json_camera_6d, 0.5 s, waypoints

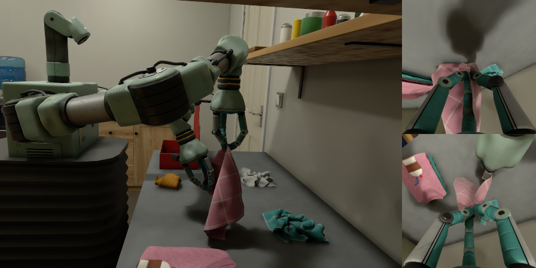R 66 30 742, -4 98 20, 78 -9 62, 7, tips 0 1 144, 13 10 145, -14 9 144. L 22 159 853, 42 91 5, 23 -16 96, 0, tips 0 9 148, 5 -4 148, -5 -5 148. Base. Camera 443, 4 -98 -20
{"right": {"position": [0.066, 0.030, 0.742], "rotation": [-0.629, -0.178, 0.756, 0.776, -0.094, 0.624], "gripper": 0.007, "thumb": [0.000, 0.001, 0.144], "index": [0.013, 0.010, 0.145], "middle": [-0.014, 0.009, 0.144]}, "left": {"position": [0.022, 0.159, 0.853], "rotation": [-0.879, 0.392, 0.271, 0.226, -0.158, 0.961], "gripper": 0.000, "thumb": [0.000, 0.009, 0.148], "index": [0.005, -0.004, 0.148], "middle": [-0.005, -0.005, 0.148]}, "base": [0.000, 0.000, 0.000]}

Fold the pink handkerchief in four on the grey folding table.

{"right": {"position": [0.066, 0.035, 0.731], "rotation": [-0.722, -0.168, 0.672, 0.691, -0.116, 0.714], "gripper": 0.000, "thumb": [0.000, 0.009, 0.139], "index": [0.000, 0.000, 0.137], "middle": [-0.005, 0.003, 0.139]}, "left": {"position": [0.021, 0.119, 0.875], "rotation": [-0.795, 0.163, 0.584, 0.551, -0.205, 0.809], "gripper": 0.018, "thumb": [0.000, -0.011, 0.136], "index": [-0.017, 0.010, 0.130], "middle": [0.017, 0.010, 0.130]}, "base": [0.000, 0.000, 0.000]}
